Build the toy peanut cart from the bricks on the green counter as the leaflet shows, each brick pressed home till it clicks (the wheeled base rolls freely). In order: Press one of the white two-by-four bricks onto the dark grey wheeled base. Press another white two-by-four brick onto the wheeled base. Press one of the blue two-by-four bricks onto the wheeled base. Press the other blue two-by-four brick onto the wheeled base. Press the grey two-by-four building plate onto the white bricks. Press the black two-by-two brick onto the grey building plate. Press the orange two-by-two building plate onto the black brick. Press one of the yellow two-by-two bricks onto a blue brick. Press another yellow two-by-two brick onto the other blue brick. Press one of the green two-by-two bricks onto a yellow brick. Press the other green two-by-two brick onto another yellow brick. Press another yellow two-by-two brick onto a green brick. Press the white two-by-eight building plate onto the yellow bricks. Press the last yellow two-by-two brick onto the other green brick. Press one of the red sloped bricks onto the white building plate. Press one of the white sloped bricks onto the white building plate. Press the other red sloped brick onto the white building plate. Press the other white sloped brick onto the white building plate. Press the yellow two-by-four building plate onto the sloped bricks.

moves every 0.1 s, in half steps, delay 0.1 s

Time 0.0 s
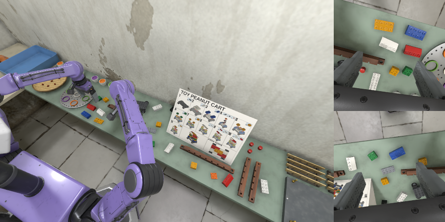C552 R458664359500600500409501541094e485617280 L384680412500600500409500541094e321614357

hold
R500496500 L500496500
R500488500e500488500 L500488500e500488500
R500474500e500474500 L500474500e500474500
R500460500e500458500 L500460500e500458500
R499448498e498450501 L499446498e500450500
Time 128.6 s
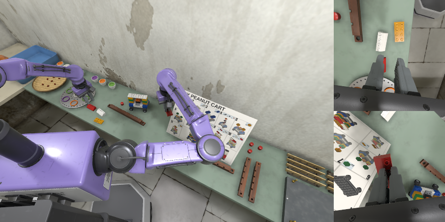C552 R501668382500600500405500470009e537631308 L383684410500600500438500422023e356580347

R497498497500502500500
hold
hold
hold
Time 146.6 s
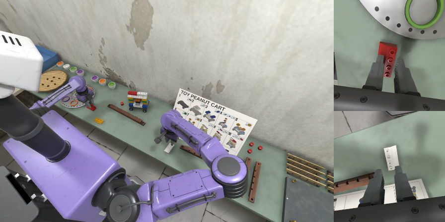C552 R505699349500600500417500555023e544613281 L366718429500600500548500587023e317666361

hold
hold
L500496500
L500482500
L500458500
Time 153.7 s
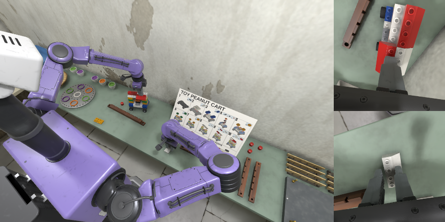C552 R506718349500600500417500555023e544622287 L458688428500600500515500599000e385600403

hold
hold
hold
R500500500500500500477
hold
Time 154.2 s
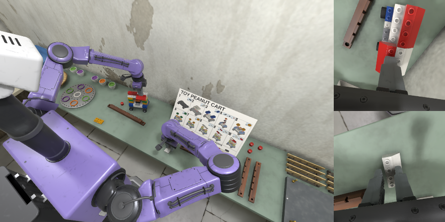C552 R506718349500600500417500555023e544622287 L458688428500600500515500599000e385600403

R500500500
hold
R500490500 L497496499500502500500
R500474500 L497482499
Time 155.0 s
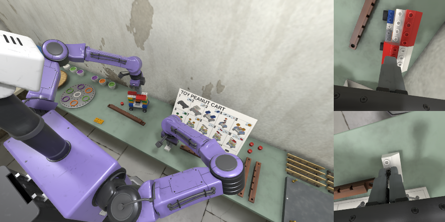C552 R506706350500600500414500551009e544617284 L456681425500600500522500598000e382596402

R481396565500426500500e481468538 L415470405500546500540e395480485
R475414586500410500500e475480560 L407490400500552500516e392494484
R472432595500402500500e471494574 L410514401498552501500e401508487
R471444600500400500500e467504580 L415536405499552503500e415524491
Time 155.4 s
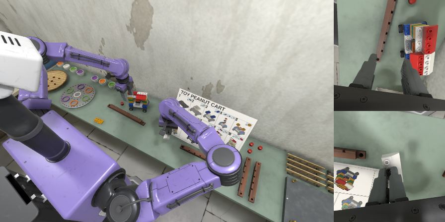C552 R503689361500600500400500508009e542611288 L441676409501600501548499588046e364592399

R470450604502398499500e461512582 L430562418499548503500e439536500
R469454606502400499500e453516584 L449584439499542503500e466544513
R468458611502404499500e447516584 L466588460498532501500
R469460613502412499500e438520587 L483572480498520501500
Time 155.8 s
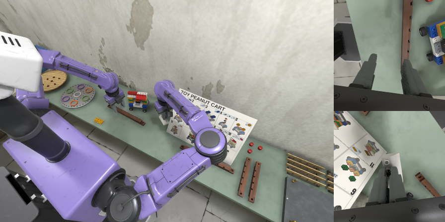C552 R497679380500600499414499449009e535612303 L429687396500600500570500571046e352598399

R473466601502428499500 L493546492500510500500
R478472576502450499500 L497522497500504500500
R487482546504472499500
hold
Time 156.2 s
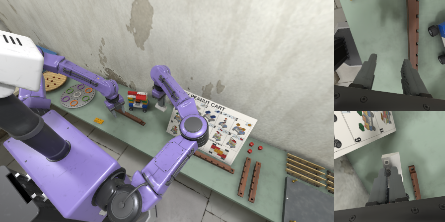C552 R493674397500600499442499418009e524615318 L427695394500600500575500566046e353602401

R500498506
L502500499
hold
hold
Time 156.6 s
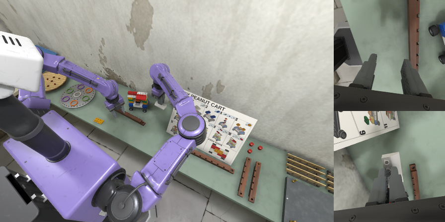C552 R492673398500600500444500417009e522615319 L428695394500600500575500566046e353602401

B501500504
B503500515
B505500531
R497500503 L497502503 B507500546
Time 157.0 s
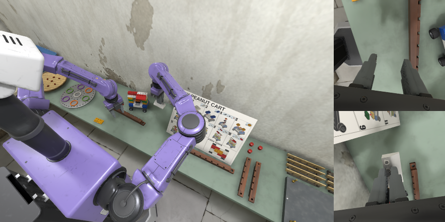C552 R490673401500600501447500415009e522615322 L425695395500600500573500568046e351602401

B510501557
R495500504 B512501565
L498500501 B512501569
B511501568
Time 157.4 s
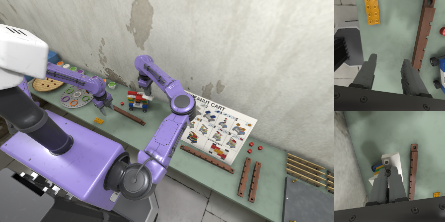C552 R470673417500600500463500407009e516615342 L407695399500600500560500580046e335602392

B510501564
B509501556
B508500545
B505500531
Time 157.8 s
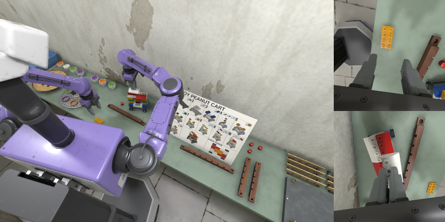C552 R447673428500600500480500402009e506615365 L389695400500600500544500590046e319602379

R504500499 B502500515
R505498496 L506498498
R505498496
hold
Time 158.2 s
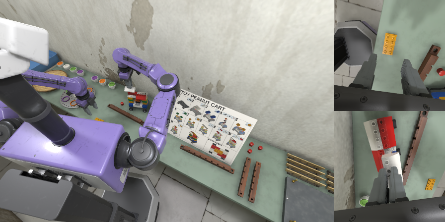C552 R443673430500600500484500401009e503615371 L386695400500600500541500591046e315602375

hold
hold
hold
hold
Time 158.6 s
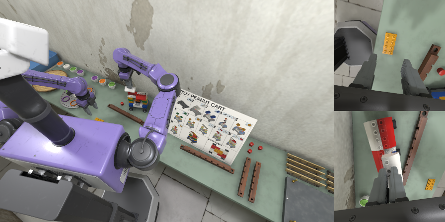C552 R443673430500600500484500401009e503615371 L386695400500600500540500591046e315602375

hold
R500516500
R498534501
R498548501
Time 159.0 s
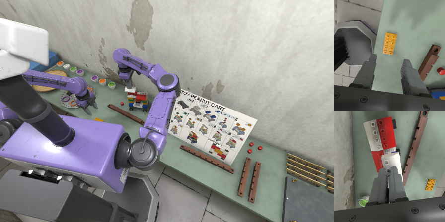C552 R443674430500600500484500401009e503615371 L386695399500600500540500591046e315602375

R498546501
R500532500
hold
hold
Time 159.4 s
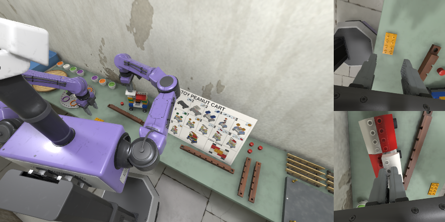C552 R443682430500600500484500401009e503619372 L386695399500600500540500591046e315602375

hold
R497502499500498500500 L498526501
R496506499497498499500 L496550501
R496522499 L496570501
R498534501e497524503 L496572501
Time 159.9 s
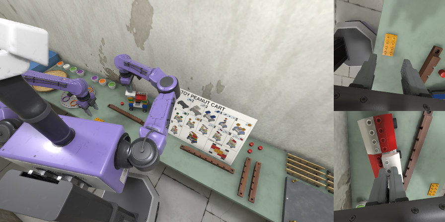C552 R442682430500600500485500401009e502619372 L386699399500600500540500591046e316603376

R503532501 L497574499
R505520503 L500572500e512536525
R505508503 L501564497
R502506499 L500556500
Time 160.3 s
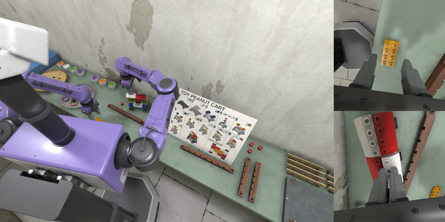C552 R442687430501600499485499401009e502623372 L385712400500600500540500591046e319609381

R500506500 L500546500
R500506500 L500538500
L500524500
hold
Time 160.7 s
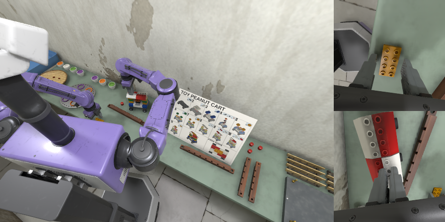C552 R443688431501600499485499401009e502623372 L385721400500600500540500591046e322613385

hold
L500500500
hold
hold
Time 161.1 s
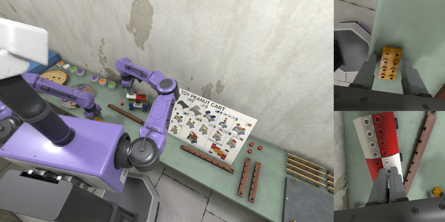C552 R443688430501600499485499401009e502623372 L385723400500600500540500591046e322614385

hold
R501502502500500500510
R501502502500500500509
hold
